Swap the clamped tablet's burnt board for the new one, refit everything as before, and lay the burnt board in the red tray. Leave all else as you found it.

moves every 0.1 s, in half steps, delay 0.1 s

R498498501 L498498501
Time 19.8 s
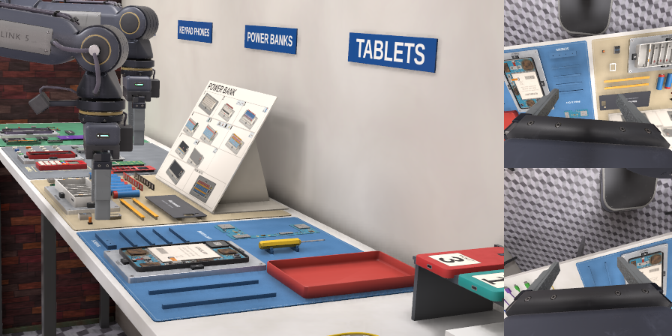C511 R452575553500600500476500597110e374507554 L447568673500600500476500597110e371509694

R498492501 L498494501
R498480501e500482500 L496480501e500482500
R496462501e500464500 L496462501e500464500
R496452501e500456500 L498450501e500456500
R498454501e502460499 L498454501e502460499
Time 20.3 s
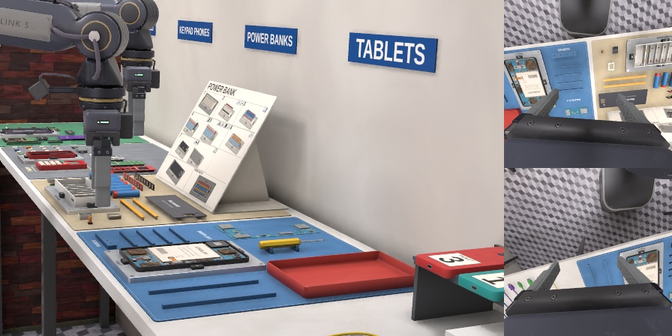C511 R452567553500600500476500597110e374500554 L446559673500600500476500597110e371503693

R498458501e502460499 L498460501e502460499
R498470501e503462501 L498472501e501462502
hold
hold
L496498501
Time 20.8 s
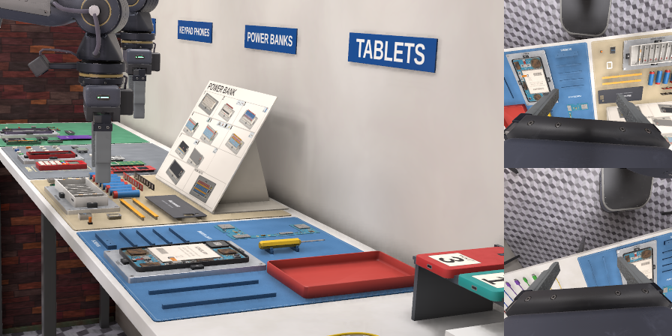C511 R452562553500600500476500597110e374493555 L447555673500600500476500597110e371496694

hold
hold
B501499500
B503493502
B507484506
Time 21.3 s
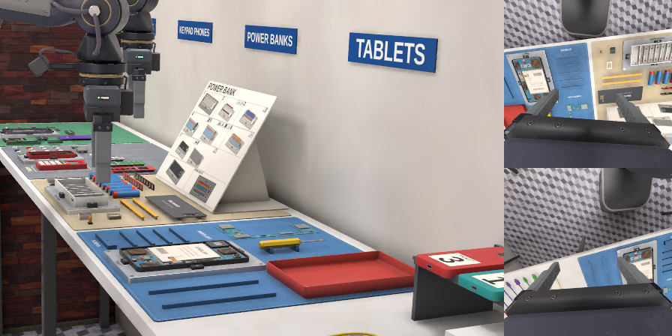C511 R452562552500600500476500597110e375493554 L447554672500600500476500597110e371496693

R499500498 B512473510
B517464513
B521455516
B523449518
B525444520
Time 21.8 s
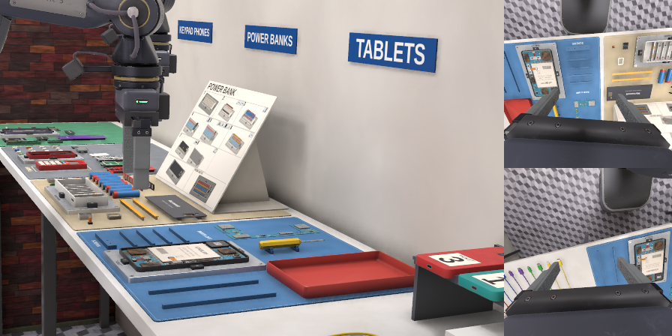C511 R473562539500600500470500595110e393493538 L461555659500600500470500595110e382496677

B527441522
B528442522
B528442521
B526444520
B523448519
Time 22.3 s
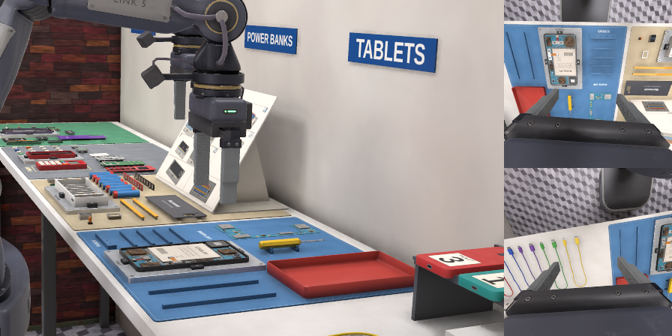C511 R500562525500600500463500593110e423493516 L479555643500600500463500593110e401496654

B521454517
B518462514
B514470511
L497500503 B509480507
B504491503
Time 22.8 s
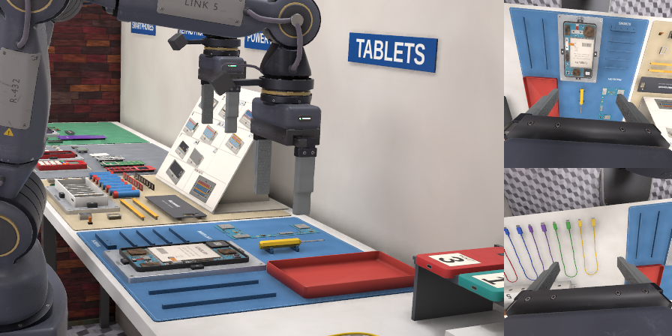C511 R519562517500600500459500591110e441493504 L492555634500600500459500591110e413496641

hold
hold
hold
hold
R494498524506488498460 L515516505500500500460
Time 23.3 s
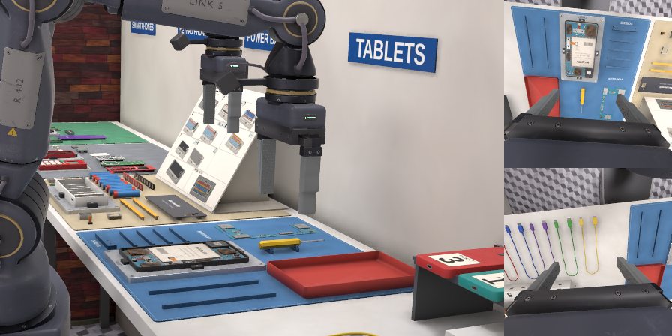C511 R519562517500600500459500591110e442493504 L491555634500600500459500591110e413496640

R485496552513476495460 L530532512500500500460
R478498574519466493460 L547550519500500500460
R476498590523460492460 L561562520
R474496597524456491460 L568568522499498498460
R473496595524456491465 L568566522499498498460
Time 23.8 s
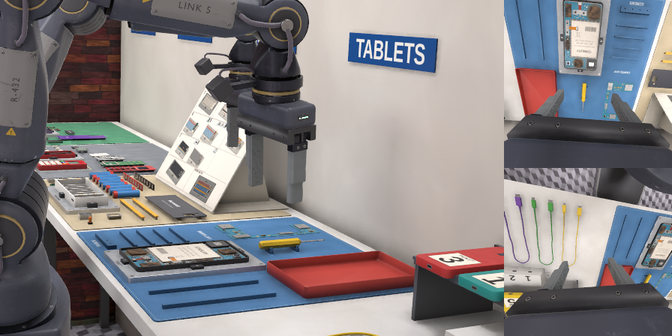C511 R514562537503598518431489572070e438493504 L506569638499600500458500591076e428504640

R471496596526456490500 L563566521502500499469
R473496593526456490500 L561568520
R470494597526454490500 L556576518499500498500
R471494596524454491500 L545582518
R471496596524456491500 L529578510
